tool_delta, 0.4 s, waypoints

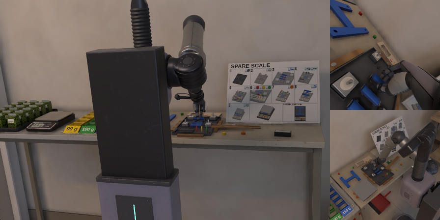R 121 513 1784, 0 100 0, 31 0 95, 9, tips 11 29 104, 20 50 105, 5 52 105, -8 36 47. Base. Camera 550, -2 25 97, 100 8 0

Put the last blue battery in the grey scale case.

R500500506499499513491t501509497i499494498m499496499r500500500 B500500500
